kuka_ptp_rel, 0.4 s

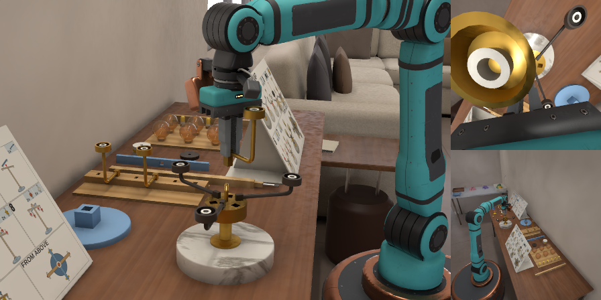R joints -63 6 89 -1 85 90, 363 585 217, 0 -1 -100, 45 89 -1, 11. Base. Camera -48 1437 537, 42 -85 -32, -89 -45 2

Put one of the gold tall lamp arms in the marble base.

PTP_REL {A1 -2.67, A2 1.18, A3 1.79, A4 -0.04, A5 -3.33, A6 -2.44}
GRIP(0.0)
